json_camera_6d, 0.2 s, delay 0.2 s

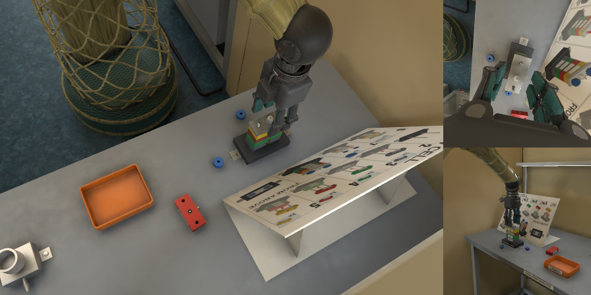R 105 -68 736, -7 44 90, 47 81 -35, 52. Camera 760, 7 -43 -90
{"arm": {"position": [0.105, -0.068, 0.736], "rotation": [0.877, -0.400, 0.266, 0.475, 0.806, -0.353], "gripper": 0.052}}

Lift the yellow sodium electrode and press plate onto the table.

{"arm": {"position": [0.103, -0.056, 0.762], "rotation": [0.877, -0.401, 0.265, 0.475, 0.805, -0.355], "gripper": 0.055}}
